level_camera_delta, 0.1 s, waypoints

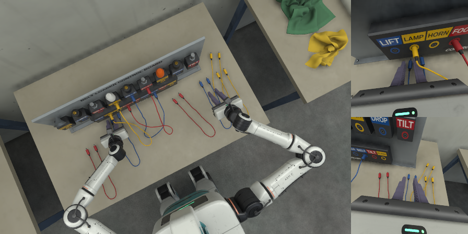R 188 1130 254, -32 71 63, 89 0 46, 25. L -346 1266 128, -32 71 63, 89 0 45, 26. Base. Camera 1284, 0 99 12, 100 0 0

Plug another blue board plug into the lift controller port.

R500499500500500500500 L501499500500500500500 B500500500
